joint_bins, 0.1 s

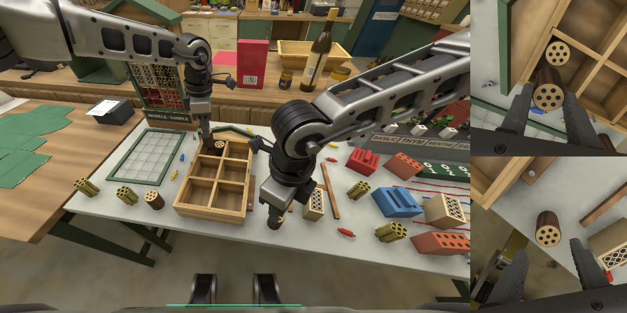R joints 112 29 -114 133 -79 72 47, 265 -103 105, -8 -9 -99, 76 -65 0, 49. L joints 111 17 -120 79 -65 73 -31, 507 90 130, -1 1 -100, -99 -12 0, 35. Torso joints 393. Base. Head 0 49. Camera 118 0 443, 66 0 -75, 0 -100 0

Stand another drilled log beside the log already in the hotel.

128 128 128 128 128 128 128 114 127 128 128 128 127 127 128 63 128 128 128 128 128 128
